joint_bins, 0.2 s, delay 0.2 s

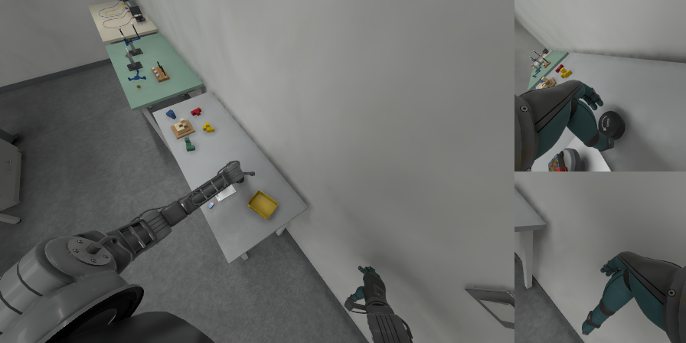R joints -12 48 -24 120 11 -57 46, 413 -268 122, -1 0 -100, 100 0 -1, 96, tips 15 -12 123, 21 106 124, 4 106 125, -13 107 122. L joints 7 27 -14 82 -6 -66 67, 529 414 51, 0 0 -100, -66 -75 0, 67, tips 15 -6 125, 24 -88 125, 6 -88 126, -10 -40 66. Torso joints 507. Base. Head 37 59. Camera 214 41 875, 41 31 -86, 60 -80 0

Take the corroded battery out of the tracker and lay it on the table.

128 128 128 128 128 128 128 255 128 128 128 128 128 128 128 128 128 128 128 128 99 175 129 149 185 179 76 118 128 119 128 128 137 128 128 137 128 128 128 128 127 128 128 128 128 128
